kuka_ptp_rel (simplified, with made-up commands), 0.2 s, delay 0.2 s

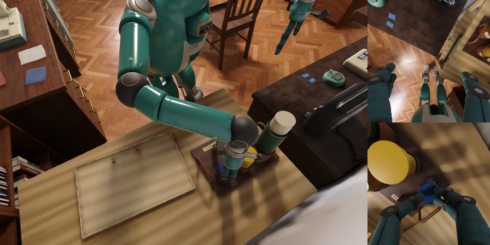R joints 77 70 -60 72 88 -86 83, 561 -411 115, 2 0 -100, 44 -90 1, 18, tips 0 -17 145, 12 18 146, -12 17 146. L joints 110 48 -68 89 -78 100 -23, 490 81 291, 0 -1 -100, 0 -100 1, 126, tips 0 75 145, 12 -74 147, -12 -74 147. Torso joints 458. Base. Camera 588 -661 742, -35 41 -84, 79 61 -3

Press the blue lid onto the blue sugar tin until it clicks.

R: PTP_REL {A1 -0.57, A2 -0.50, A3 -0.09, A4 -0.55, A5 -0.29, A6 0.68, A7 -0.26}
R: GRIP(19.8)
L: PTP_REL {A1 0.04, A2 -0.18, A3 -0.05, A4 -0.32, A5 -0.05, A6 0.03, A7 -0.14}
